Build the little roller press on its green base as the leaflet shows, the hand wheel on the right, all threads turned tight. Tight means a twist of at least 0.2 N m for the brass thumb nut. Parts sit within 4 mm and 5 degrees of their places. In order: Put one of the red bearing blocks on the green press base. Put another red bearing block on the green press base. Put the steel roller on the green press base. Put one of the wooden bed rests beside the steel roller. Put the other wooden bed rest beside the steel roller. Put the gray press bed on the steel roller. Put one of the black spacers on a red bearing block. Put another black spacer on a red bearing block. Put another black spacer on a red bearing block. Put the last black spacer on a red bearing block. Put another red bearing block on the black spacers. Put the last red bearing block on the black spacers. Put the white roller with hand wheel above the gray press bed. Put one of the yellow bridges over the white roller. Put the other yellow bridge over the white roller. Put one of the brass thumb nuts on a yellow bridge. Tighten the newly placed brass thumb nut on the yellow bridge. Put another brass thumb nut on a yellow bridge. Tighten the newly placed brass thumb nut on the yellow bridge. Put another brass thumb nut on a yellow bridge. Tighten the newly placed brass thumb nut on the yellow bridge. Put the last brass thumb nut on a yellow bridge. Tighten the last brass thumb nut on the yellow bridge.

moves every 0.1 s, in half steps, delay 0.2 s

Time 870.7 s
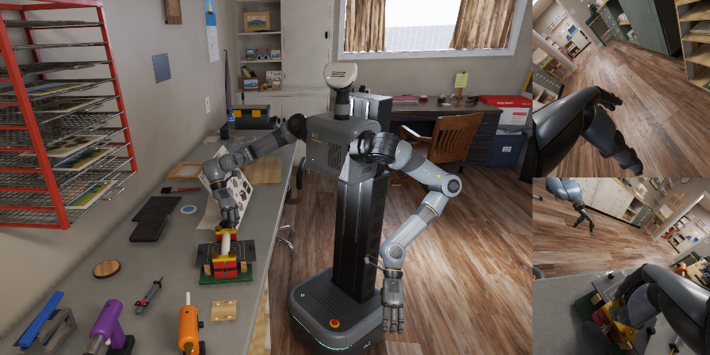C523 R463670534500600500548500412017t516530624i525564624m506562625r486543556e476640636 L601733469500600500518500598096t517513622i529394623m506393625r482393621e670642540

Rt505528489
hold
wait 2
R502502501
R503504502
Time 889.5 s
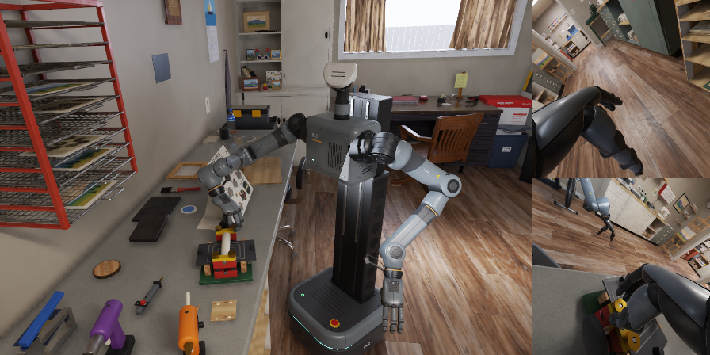C523 R464675534500600500570500428030t517523624i526570625m506569625r487540567e475639630 L601733469500600500518500598096t517513622i529394623m506393625r482393621e670643541

R499500502500504500500t500499500i499494500m500495500
R500500500t500499500i499494500m500495500
R500500500500502500500t500501500i500499500m500499500
R500500500500514500500t501514497i500494498m500495498r500500499
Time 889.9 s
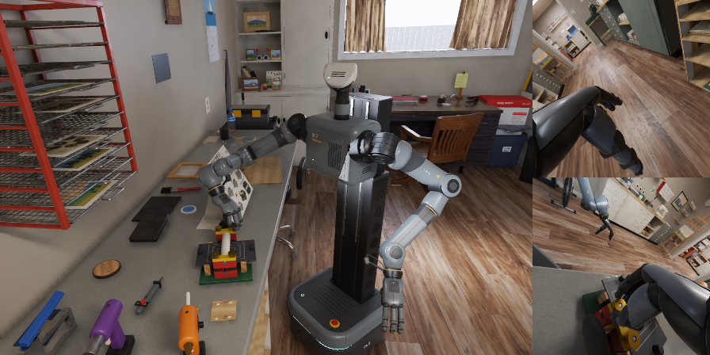C523 R464675534500600500568500426022t517525624i525564625m506564625r487540567e475639631 L601733470500600500518500598096t517513622i529394623m506393625r482393621e670643541

R499500502500536500500t503526492i499489495m500490495r500500497
R500500500500554500500t504533487i499484494m500486493 L500498500
R500498500500566500500r500500497
R503498499500570500500t504531487i499483494m500485493r500500497
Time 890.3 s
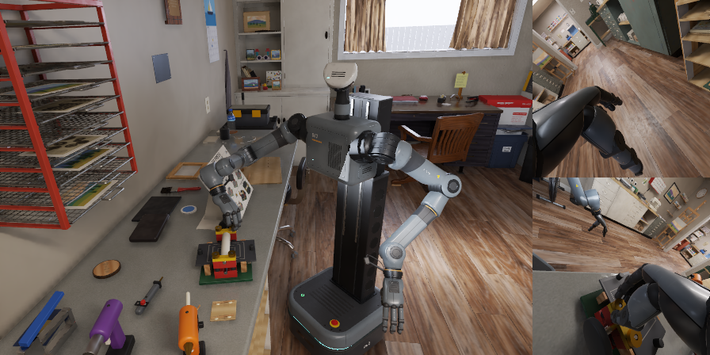C523 R464675534501600501553500415018t516528623i525563624m506563624r487540565e477641636 L601733469500600500518500598096t517513622i529394623m506393625r482393621e670643541

R503498499500572500500r500500497
R503498499500572500500t505531488r500500497
R503496499499572502500
R501496498499574502500r500501497
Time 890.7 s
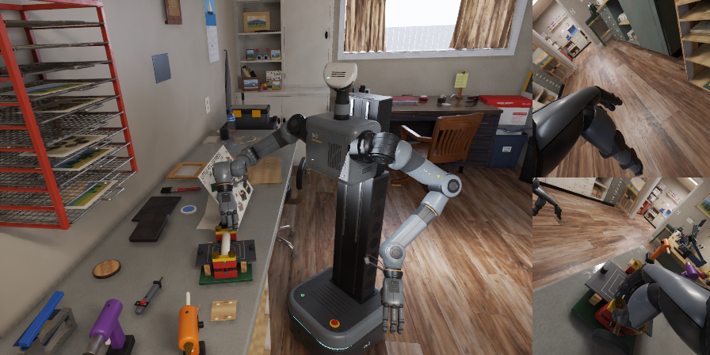C523 R463675534501600501495501400017t515529623i525563625m506562624r487540561e481645643 L601733469500600500518500598096t517513622i529394623m506393625r482393621e670642541

R501496498500574500500
R500496500500572500500
R500496500502572501500r500501498
R501496498502574501500
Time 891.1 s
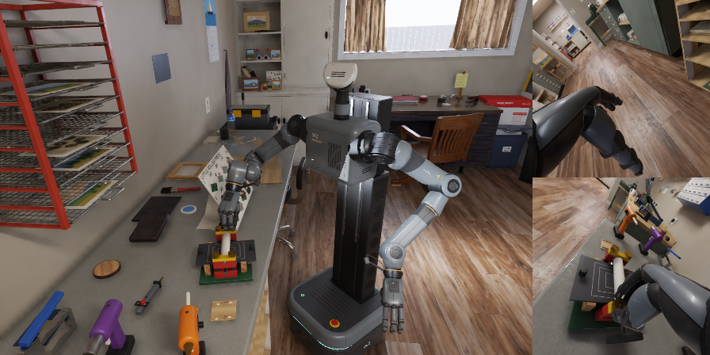C523 R463675534501600500449501414017t515529623i525563625m506562624r487541558e486652641 L601733469500600500518500598096t517513622i529394623m506393625r482393621e670642541

R500496500502574501500
R500496500502572501500
R500496500502570501500
R502494501500554500500
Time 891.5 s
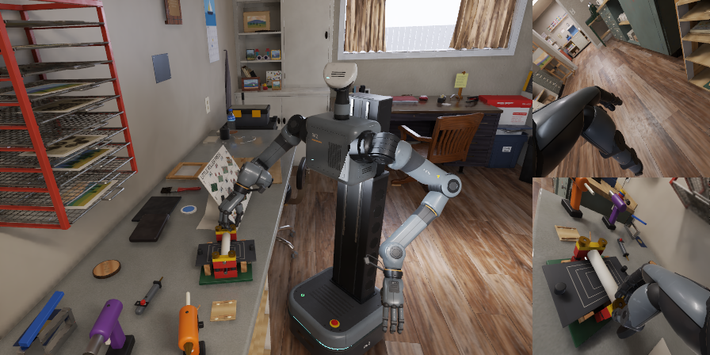C523 R463675534501600500411501454017t516529623i525563625m506562624r487542556e490658629 L601733469500600500518500598096t517513622i529394623m506393625r482393621e670642541

R502494501500526500500
hold
hold
R502498501500500500500
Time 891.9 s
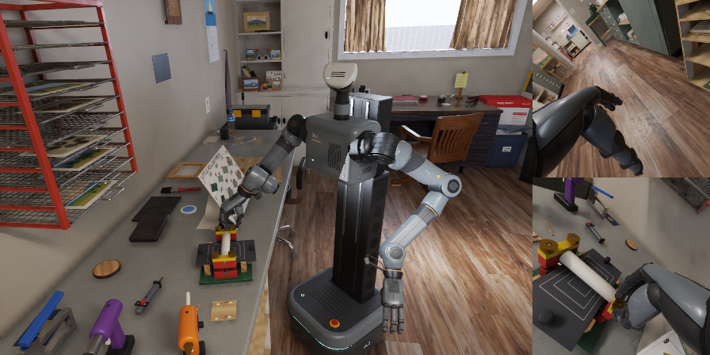C523 R463675534501600499401500484017t516529623i525563625m506562624r487542556e492660623 L601733469500600500518500598096t517513622i529394623m506393625r482393621e670642541

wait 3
Rt504526491i499485495m500487495r500501500
Rt501511497i499494498m500495498
Rt500499500i500501500m500501500r500499500
Rt500499500i500501500r500499500
Rt500499500i500501500m500501500
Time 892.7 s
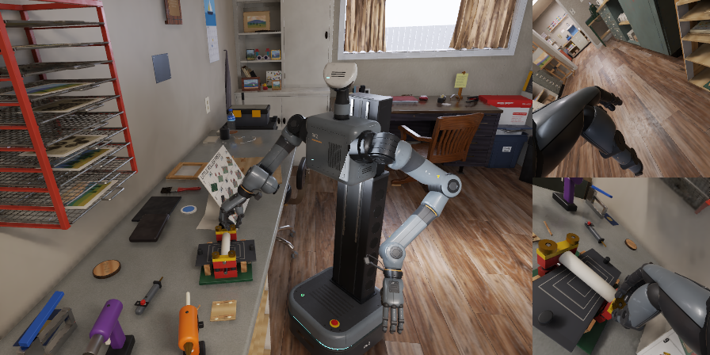C523 R463675534500600499401500484019t516528623i525564625m506564625r486543556e492660623 L601733469500600500518500598096t517513622i529394623m506393625r482393621e670642541

Rt500498500i500501500m500501500
Rt500496500i500504500m500504500r500500501
Rt501495500i501506499m500506499r500499505
Rt501497500i500504499r500499507
Rm500502500r500498506
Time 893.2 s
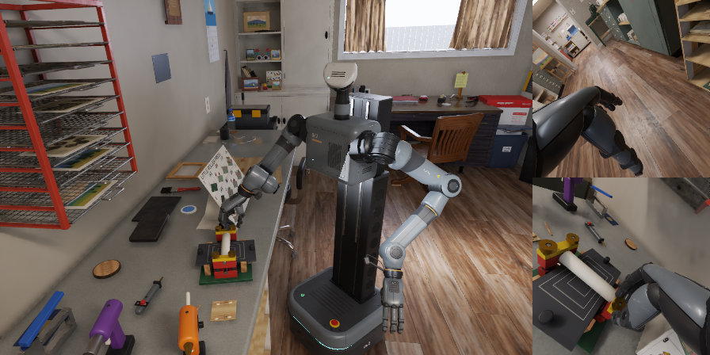C523 R464675534501600499401500484030t516523623i526570625m506570624r487541559e492660623 L601733469500600500518500598096t517513622i529394623m506393625r482393621e670642541

Rr500499505
hold
R500498500502496501500r500500503
R500498500502466501500
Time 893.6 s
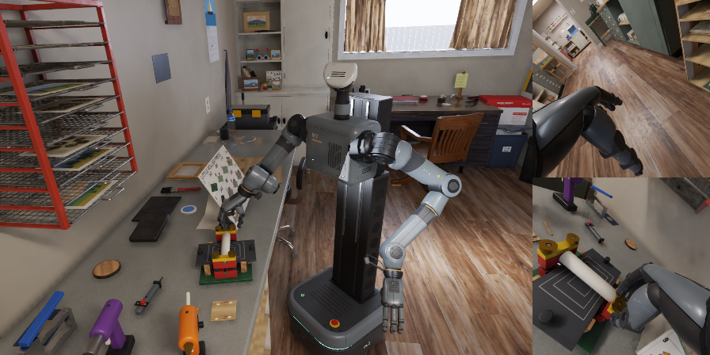C523 R463675534501600499401500484031t517523623i526571624m506571625r487540565e492660623 L601733469500600500518500598096t517513622i529394623m506393625r482393621e670642541

R500500500502428501500
R501500503500410500500
R501498503500406500500
R502500501500404500500
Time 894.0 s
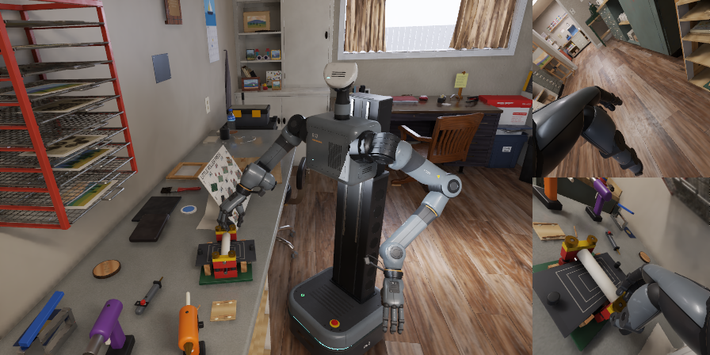C523 R463675534500600501423501436031t517523623i526571624m506570625r487540567e489657633 L601733469500600500518500598096t517513622i529394623m506393625r482393621e670642541

R502500501498404499500
R500500500498404499500
R499500502499404497500
R497498501499404497500
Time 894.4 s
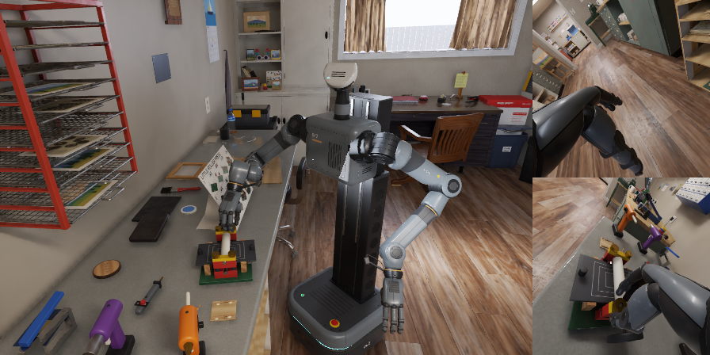C523 R464675534499600502485501401031t517523623i526571624m506570625r487540567e483648643 L601733469500600500518500598096t517513622i529394623m506393625r482393621e670642541

R497498501498404499500
R499498502500404500500
R500498500501408498500
R501498498499436497500
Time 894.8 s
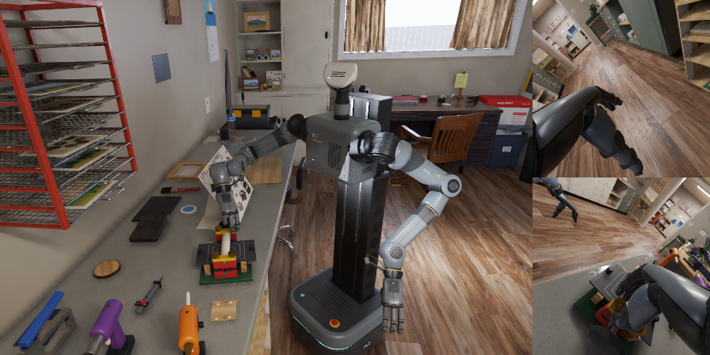C523 R464675534499600501547502412031t517523623i526571624m506570625r487540567e476639638 L601733469500600500518500598096t517513622i529394623m506393625r482393621e670642541

R501498498499474497500
hold
hold
Rt500501500m500498500
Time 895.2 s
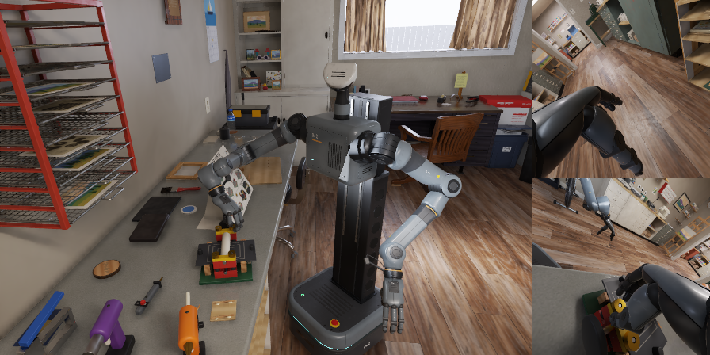C523 R464675534500600500570500428031t517523623i526571624m506570625r487540567e474637631 L601733469500600500518500598096t517513622i529394623m506393625r482393621e670642541

R500502500500502500500t500505500i500497500m500495500
R500502500500504500500m500495500
Rt500504500i500497500m500495500
R500498500500502500500t500499500i500497500m500495500
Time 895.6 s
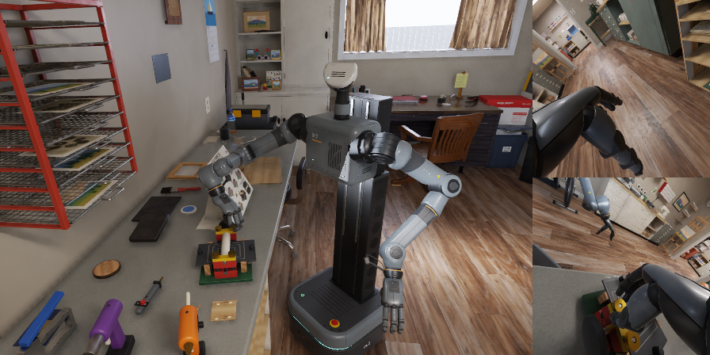C523 R464675534500600500569500427025t517526623i526569624m506566625r487540567e474637632 L601733469500600500518500598096t517513622i529394623m506393625r482393621e670642541

R501498498500502500500t500498500i500497500m500495500
R501500498500504500500i500497501m500499500
R500500500500522500500i500497500
R499500502500542500500i500495500m500501499
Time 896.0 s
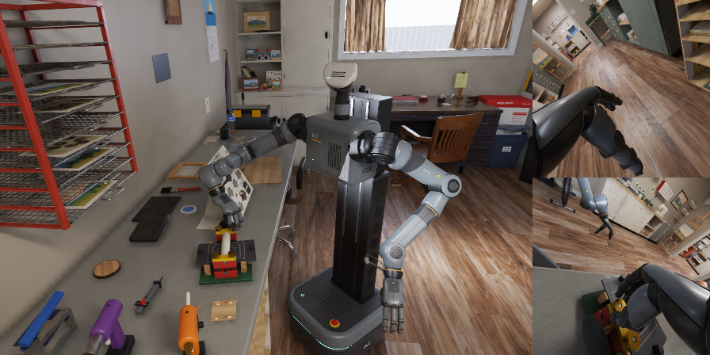C523 R464675534500600500567500426024t516524624i525566625m506563625r487540567e474637632 L601733469500600500518500598096t517513622i529394623m506393625r482393621e670642541

R499500502500558500500i499494500
R500500500499568502500
R500500500499572502500t501505499i500499499m500497499
R499500502500572500500t502517496i500494497m500491497r500501498
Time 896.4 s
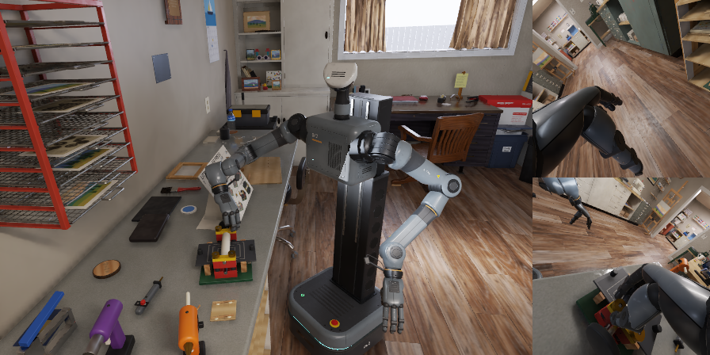C523 R464675534499600501525501403022t517524624i525561625m506565625r487540567e477639640 L601733469500600500518500598096t517513622i529394623m506393625r482393621e670642541

R498500499498572499500t503528491i499488495m500486494r500500497
R500498500500574500500t503530489i499485495m500484493r500500497
R500498500499574502500t503530488i499485494m500484493r500500497
R500498500499572502500r500500497
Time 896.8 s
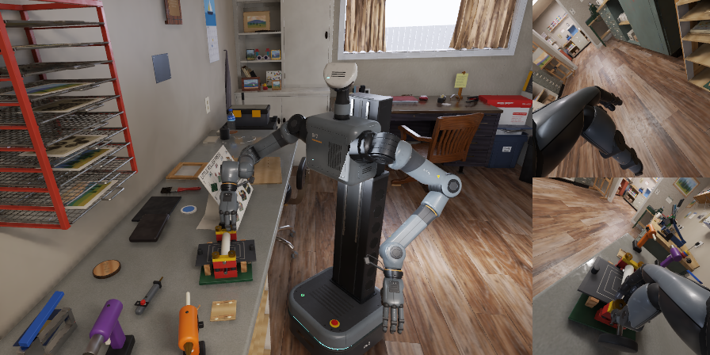C523 R464675534500600501470501405016t517530623i525561624m506564624r487540564e481645644 L601733469500600500518500598096t517513622i529394623m506393625r482393621e670642541

R500498500500572500500r500500497
R498498499500574500500r500500497
R500498500500574500500
R499496502500572500500r500501497
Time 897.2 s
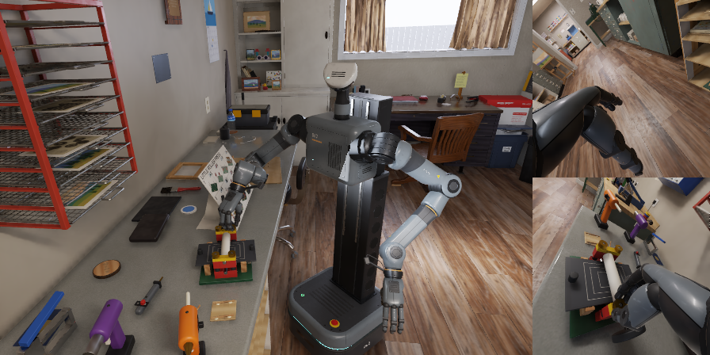C523 R464675534500600500429500430016t517530623i525561624m506564625r487540561e486652638 L601733469500600500518500598096t517513622i529394623m506393625r482393621e670642541

R499496502502570501500
R499496502502568501500
R501496503500546500500r500501499
R501496503
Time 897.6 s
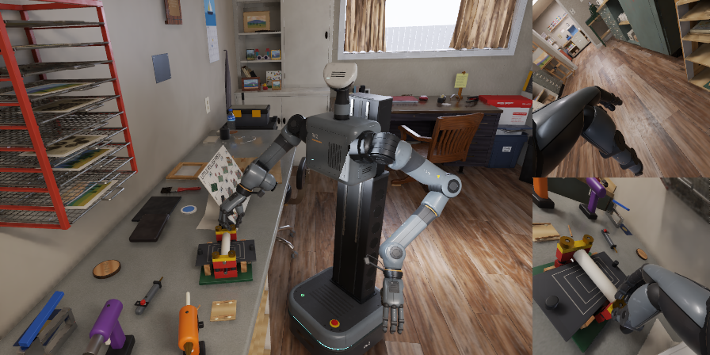C523 R463675534500600500403500477016t517530623i525562624m506564625r487541558e490657625 L601733469500600500518500598096t517513622i529394623m506393625r482393621e670642541

R501496503502502501500
hold
R502498501500500500500
hold
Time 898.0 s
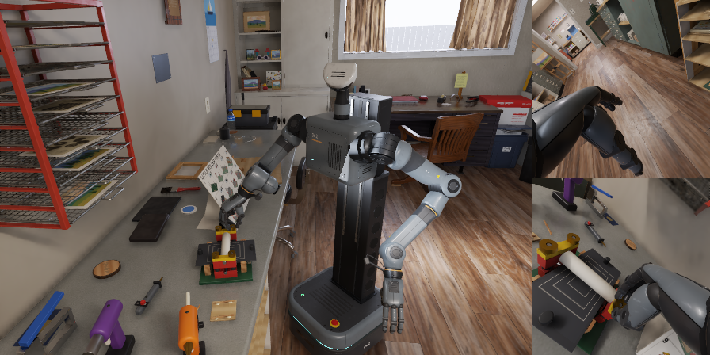C523 R463675534500600501401500485016t517530623i525562624m506564625r487542557e491658623 L601733469500600500518500598096t517513622i529394623m506393625r482393621e670642541

R501498503
hold
R502498501500500500500
hold
hold
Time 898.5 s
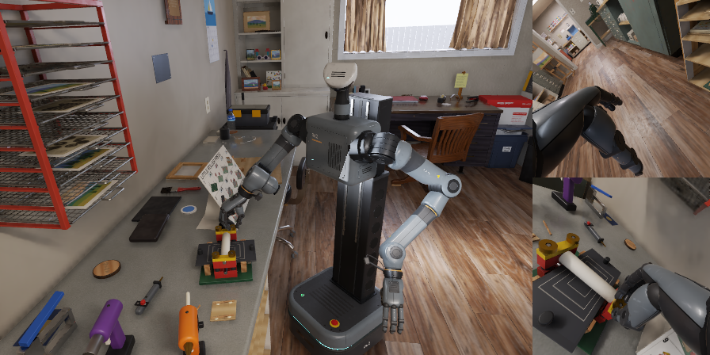C523 R463675534499600500401499486016t517530623i525562624m506564625r487542557e491658623 L601733469500600500518500598096t517513622i529394623m506393625r482393621e670642541

hold
hold
R502500501500500500500
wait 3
Rt502519494i499490497m500489496
Rt500505499i500498499m500497499
Rt500499500i500501500m500501500
Rt500499500i500501500m500501500
Rt500498500i500501500m500501500
Rt500498500i500502500m500502500
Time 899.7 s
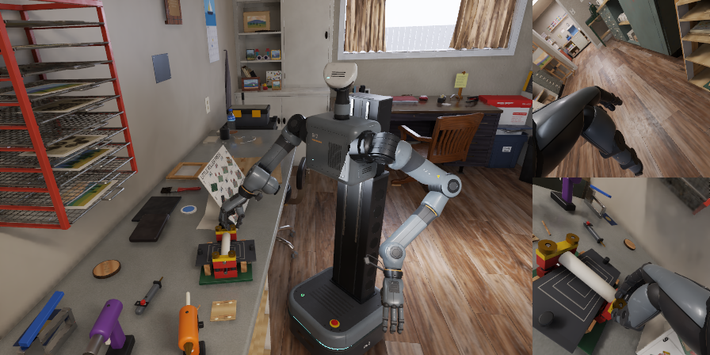C523 R464675534499600500401499486021t517528623i525564625m506567625r487542557e491658622 L601733469500600500518500598096t517513622i529394623m506393625r482393621e670642541

Rt500494500i501506500m500505499r500499502
Rt500496500i501507500r500499505
Rr500498506
Ri500502500m500501500r500499506
R498498499t500499501m500499500r500500505
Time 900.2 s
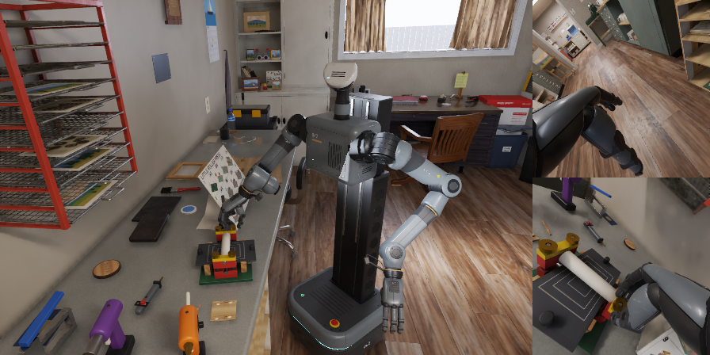C523 R464675534499600500401499486031t517524623i526570625m506571624r487541560e491658623 L601733469500600500518500598096t517513622i529394623m506393625r482393621e670642541

R497496501500498500500i500499500
R499496502500484500500
R500498500501450498500
R500500500501420498500
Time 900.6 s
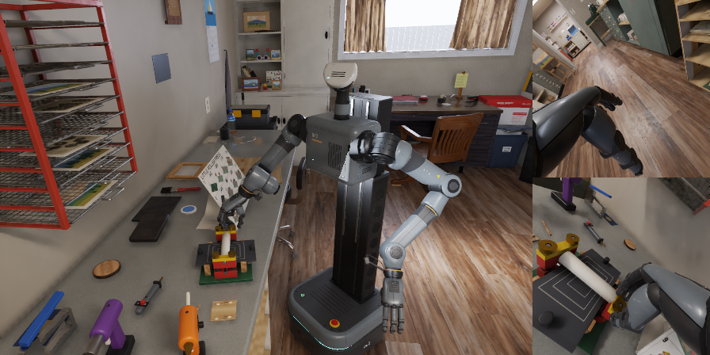C523 R463675534499600500401499483032t517523624i526571625m506571624r487540566e490658624 L601733469500600500518500598096t517513622i529394623m506393625r482393621e670642541

R501500503498406499500
R501500503498404499500e474462573
R502500501500404500500
R500498500498404499500
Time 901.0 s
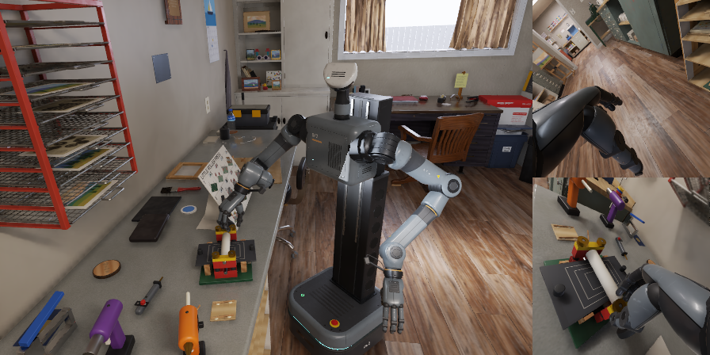C523 R463675534500600501434501424031t517523624i526571625m506571624r487541566e485652639 L601733469500600500518500598096t517513622i529394623m506393625r482393621e670642541

R500498500498404499500
R499500502498406499500
R497498501498406499500e472462481
R497498501498404499500
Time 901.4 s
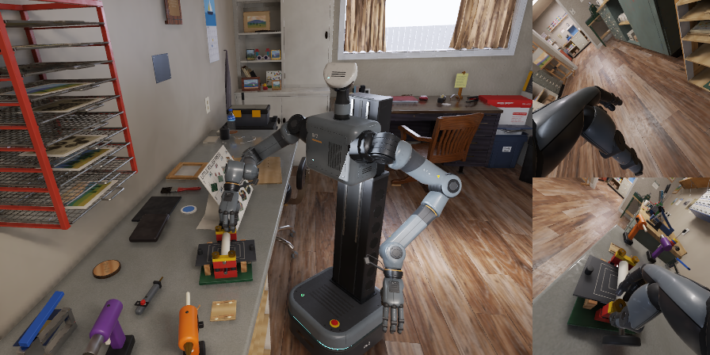C523 R464675534499600501492501400031t517523624i526571625m506571624r487541566e479641644 L601733469500600500518500598096t517513622i529394623m506393625r482393621e670642541

R498500499501404498500
R500498500501416498500
R501498498499452497500
hold
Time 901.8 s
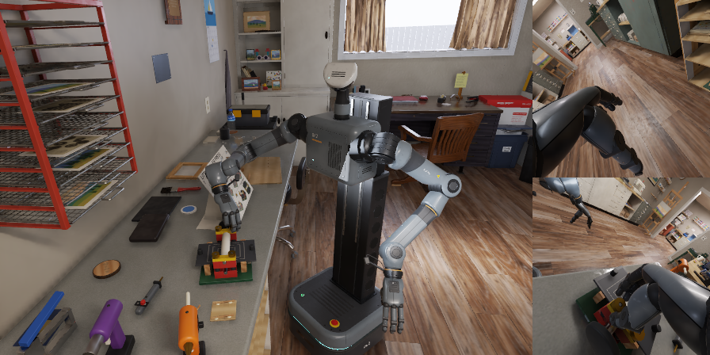C523 R463675534499600500559501419031t517523624i526571625m506571624r487541566e474636633 L601733469500600500518500598096t517513622i529394623m506393625r482393621e670642541

R502498501500498500500
hold
R499500502t500505500i500496500m500496500
R499500502502504501500t500506500i500495500m500495500
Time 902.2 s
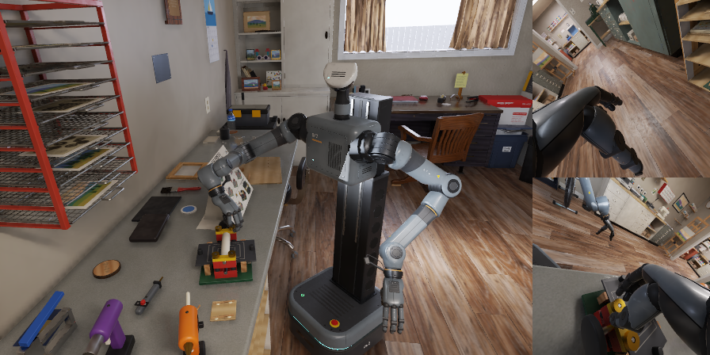C523 R464675534500600500570500428031t517523624i526571625m506571624r487541566e474635632 L601733469500600500518500598096t517513622i529394623m506393625r482393621e670642541

R500500504t500506500i499495500m500495500
R500500504500502500500t500500499i499495500m500495500
R502500501500502500500i499495500m500495500
R502500501500504500500t501509498i500496499m500497499
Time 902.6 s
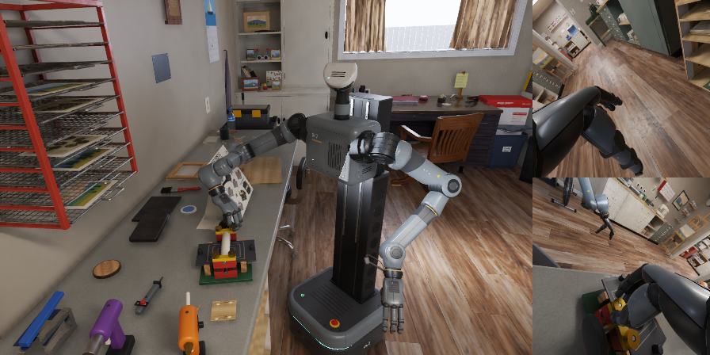C523 R463675535499600500568500427022t516527624i525566625m506565625r487541566e474635632 L601733469500600500518500598096t517513622i529394623m506393625r482393621e670642541

R499500502500510500500t502522494i499491497m500492496r500500497
R499500502500528500500t504532489i499486495m500488494
R500500500500550500500t504532487i499485494m500486493r500500497
R501500498500564500500t504528490i499487495m500488495r500500497
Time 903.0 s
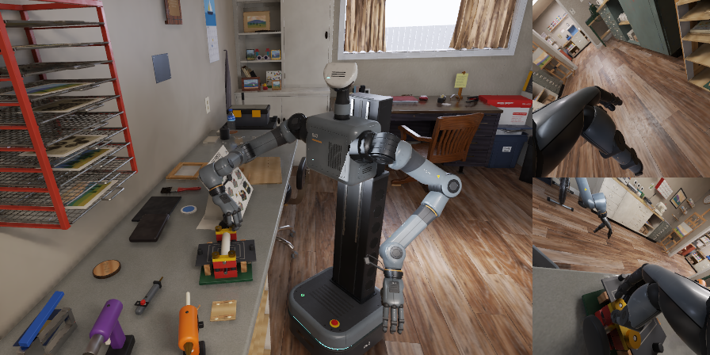C523 R463675535500600501563501422018t516529623i525564625m506564624r487541565e474636635 L601733469500600500518500598096t517513622i529394623m506393625r482393621e670642541

R501498498499570502500t503525491i499488496m500489495r500500497
R500498500497572501500t504528490i499487496m500487495r500500497
R498498499498572499500t504531488i499485495m500486494r500500497
R498498499498572499500t505531487
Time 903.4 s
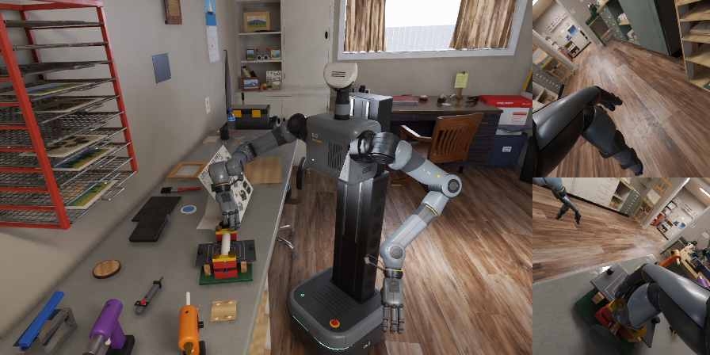C523 R464675535499600501512501401017t516530623i525564624m506565624r487541561e477639644 L601733469500600500518500598096t517513622i529394623m506393625r482393621e670642541

R498498499499572502500m500485493r500501497
R498498499499574502500
R498498499500574500500
R496498500500574500500r500501499
